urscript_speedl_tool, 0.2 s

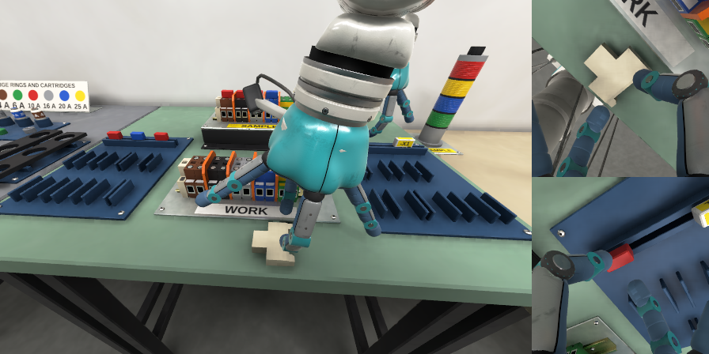R 204 151 380, 0 100 1, 18 1 -98, 22, tips 0 -18 123, 96 0 108, 0 17 123, -90 0 114. L 24 169 147, -19 98 1, 6 0 100, 31, tips 0 22 123, 95 0 110, 0 -22 123, -96 0 109. Base. Head 7 36. Camera 207, 0 59 81, 100 0 0

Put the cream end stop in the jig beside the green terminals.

speedl(in_tool([0.000, 0.000, 0.000, 0.00, 0.00, 0.00]), a=5) # right
rq_move(210) # right
set_thumb([0.000, 0.000, 0.000]) # right
set_index([0.000, 0.000, 0.000]) # right
set_middle([0.000, 0.000, 0.000]) # right
set_ring([0.000, 0.000, 0.000]) # right
speedl(in_tool([0.119, -0.009, 0.065, 0.01, -0.74, 0.02]), a=5) # left
rq_move(185) # left
set_thumb([0.000, 0.000, 0.000]) # left
set_index([0.000, 0.000, 0.000]) # left
set_middle([0.000, 0.000, 0.000]) # left
set_ring([0.000, 0.000, 0.000]) # left
set_base([0.000, 0.000, 0.00])
set_head([0.00, 0.00])
